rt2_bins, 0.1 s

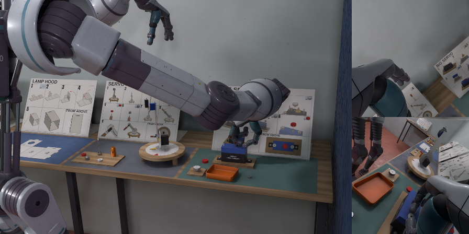R 692 -438 83, 1 1 -100, -27 96 1, 3, tips 25 41 133, 28 73 135, 9 55 79. L 636 -94 513, 0 0 -100, -100 0 0, 119, tips 21 14 152, 30 -130 154, 6 -130 154. Base. Camera -726 -1016 704, 80 51 -31, 52 -85 -5

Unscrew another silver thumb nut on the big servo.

0 128 128 128 128 128 129 255 128 128 128 128 128 128 128 128 128 128 128 128 128 128 128 0 128 128 128 128 128 128 128 128 128 128 128 128
